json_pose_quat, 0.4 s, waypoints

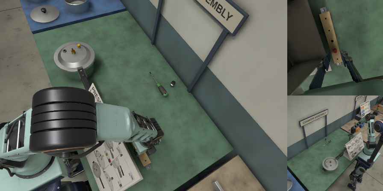R 412 -146 926, 0 0 -100, 100 0 0, 40. Base. Camera 246 -271 1767, 32 39 -86, 86 -49 10
{"arm": {"position": [0.412, -0.146, 0.926], "rotation": [0.003, -0.709, -0.705, -0.001], "gripper": 0.040}, "base": [0.000, 0.000, 0.000]}

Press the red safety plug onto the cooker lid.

{"arm": {"position": [0.412, -0.146, 0.895], "gripper": 0.032}}
